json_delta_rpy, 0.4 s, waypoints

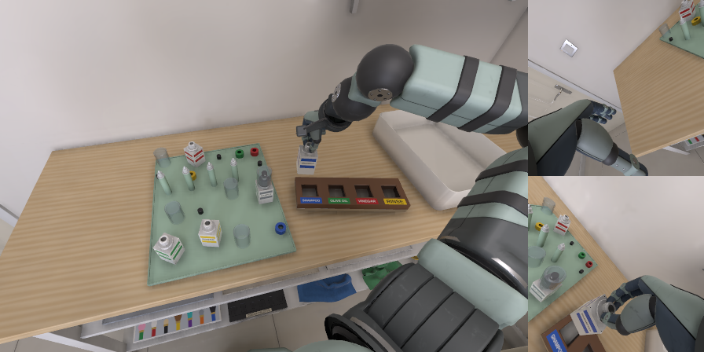R 431 -378 207, 0 2 -100, 94 -35 -1, 12, tips 13 26 104, 19 52 105, 5 50 105, -9 36 47. L 456 325 204, 0 0 -100, -100 0 0, 81, tips 13 10 103, 18 -89 104, 3 -89 105, -11 -90 102. Base. Head -33 48. Camera 118 -44 598, 56 -36 -75, -54 -84 0

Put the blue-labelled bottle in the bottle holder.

{"right": {"position": {"x": -11.9, "y": -19.4, "z": -73.6}, "rotation": {"roll": -0.7, "pitch": 0.0, "yaw": -3.1}, "grip": 0.00, "thumb": {"thumb_x": 1.0, "thumb_y": 19.0, "thumb_z": -7.0}, "index": {"index_x": -1.4, "index_y": -8.8, "index_z": -3.1}, "middle": {"middle_x": -0.5, "middle_y": -9.8, "middle_z": -4.8}, "ring": {"ring_x": 0.0, "ring_y": 0.1, "ring_z": -0.2}}, "left": {"position": {"x": 0.7, "y": -0.4, "z": -0.2}}, "base": {"forward": -0.1, "left": -0.1, "turn_left": 0.0}}
